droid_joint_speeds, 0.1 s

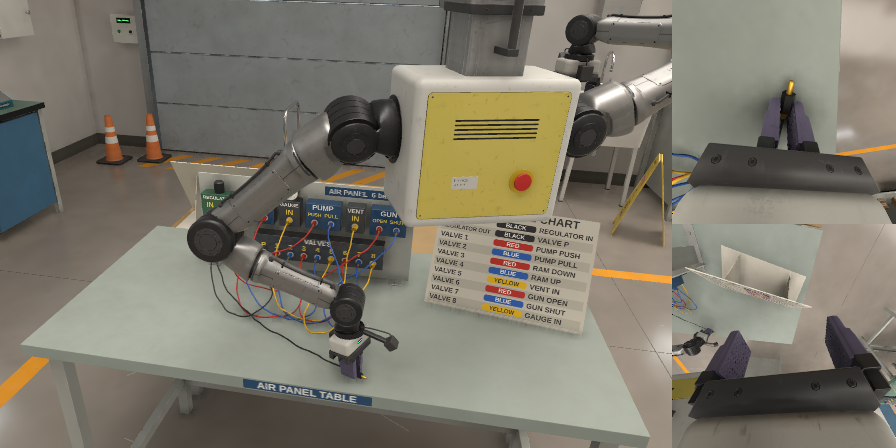R joints 8 114 8 127 119 -88 37, 326 -402 564, 0 0 -100, 0 -100 0, 94. L joints 19 51 -119 124 -2 -65 -26, 0 219 14, -7 -7 -100, -72 69 0, 13. Torso joints 562. Base. Camera -918 419 828, 89 -15 -43, -15 -99 3

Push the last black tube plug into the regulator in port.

[-0.02, 0.00, 0.01, 0.02, 0.01, 0.02, 0.02, 0.00, -0.01, 0.19, 0.04, 0.31, -0.06, -0.18, 0.09, 1.00, 0.001, 0.000, 0.000, 0.00]
